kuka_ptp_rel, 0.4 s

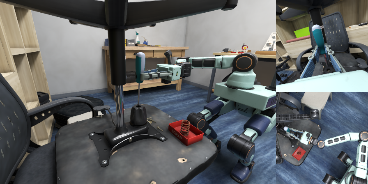R joints 73 95 89 122 -4 -39 87, 697 -34 781, 98 19 2, 19 -98 2, 21. Torso joints 27. Base. Camera 942 390 886, -45 -83 -33, -88 47 0

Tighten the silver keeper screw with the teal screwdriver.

PTP_REL {A1 1.34, A2 -1.93, A3 0.72, A4 -22.02, A5 1.80, A6 51.04, A7 0.93}
GRIP(0.0)
